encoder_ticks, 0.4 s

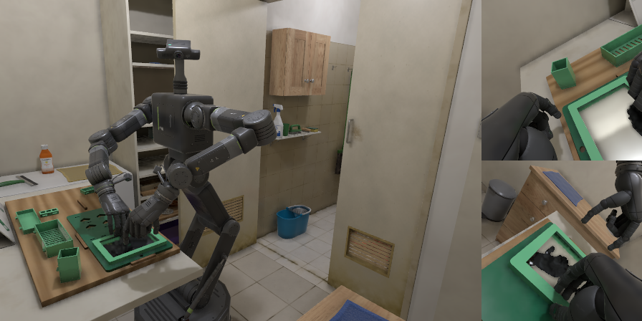R joints 64 -10 -90 60 89 -43 -39, 392 252 893, 4 11 -99, -13 99 10, 12, tips 15 34 124, 21 62 126, 4 60 125, -12 55 120, -28 56 109. L joints 2 92 -28 109 77 -26 28, 396 424 951, 0 -21 -98, -100 0 0, 54, tips 15 1 124, 15 -94 125, 6 -44 74, -10 -40 66, -21 -39 60. Torso joints 389. Base. Camera 745 1244 1426, -65 -71 -26, -74 67 3
2781,1939,1026,2727,3059,1557,1605,12,15,34,124,21,62,126,4,60,125,-12,55,120,-28,56,109,2067,3095,1730,3287,2925,1752,2369,54,15,1,124,15,-94,125,6,-44,74,-10,-40,66,-21,-39,60,389,0,0,2048

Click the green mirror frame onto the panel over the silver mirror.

2781,1938,1027,2724,3063,1554,1598,13,15,33,124,21,63,126,4,61,125,-12,56,121,-28,57,109,2072,3041,1736,3320,2740,1686,2489,55,15,1,124,15,-94,125,6,-44,74,-10,-40,65,-21,-39,60,389,0,0,2048
